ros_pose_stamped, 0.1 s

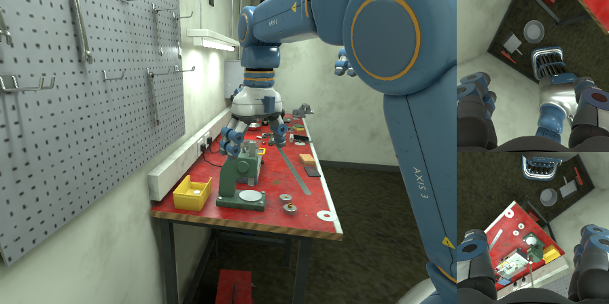R 370 -78 538, 0 0 -100, 0 100 0, 115, tips 0 -72 116, 15 70 117, -15 70 117. L 428 185 385, 1 -1 -100, -8 -100 1, 107, tips 0 65 118, 15 -64 119, -15 -64 119. Camera 20 529 550, 78 -53 -33, -56 -83 1
right_pose: {position: {x: 0.3703, y: -0.0784, z: 0.5377}, orientation: {x: 0.000, y: 1.000, z: 0.000, w: 0.000}}
right_gripper: {position: 0.1146}
right_thumb: {thumb_x: 0.0000, thumb_y: -0.0716, thumb_z: 0.1158}
right_index: {index_x: 0.0153, index_y: 0.0704, index_z: 0.1174}
right_middle: {middle_x: -0.0153, middle_y: 0.0704, middle_z: 0.1174}
left_pose: {position: {x: 0.4282, y: 0.1846, z: 0.3851}, orientation: {x: 0.999, y: -0.042, z: 0.004, w: 0.004}}
left_gripper: {position: 0.1067}
left_thumb: {thumb_x: 0.0000, thumb_y: 0.0652, thumb_z: 0.1177}
left_index: {index_x: 0.0152, index_y: -0.0641, index_z: 0.1188}
left_middle: {middle_x: -0.0152, middle_y: -0.0641, middle_z: 0.1188}

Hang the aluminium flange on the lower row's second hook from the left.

right_pose: {position: {x: 0.3702, y: -0.0784, z: 0.5376}, orientation: {x: 0.000, y: 1.000, z: 0.000, w: 0.000}}
left_pose: {position: {x: 0.4357, y: 0.1419, z: 0.3567}, orientation: {x: 0.998, y: -0.059, z: 0.007, w: 0.008}}
left_gripper: {position: 0.1066}
left_thumb: {thumb_x: 0.0000, thumb_y: 0.0642, thumb_z: 0.1157}
left_index: {index_x: 0.0152, index_y: -0.0621, index_z: 0.1168}
left_middle: {middle_x: -0.0152, middle_y: -0.0621, middle_z: 0.1168}
